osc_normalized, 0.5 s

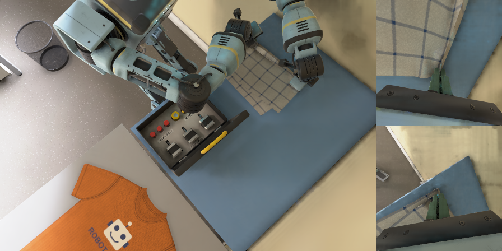R 388 214 822, 9 53 -84, 47 72 51, 3. L 641 156 821, 1 33 -94, 15 93 33, 2. Base. Camera 640 -478 1829, -24 23 -94, 81 58 -7

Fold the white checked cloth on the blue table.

[0.000, 0.000, 0.000, 0.000, 0.000, 0.000, 0.61, 0.000, 0.000, 0.000, 0.000, 0.000, 0.000, 0.59, 0.000, 0.000, 0.000]
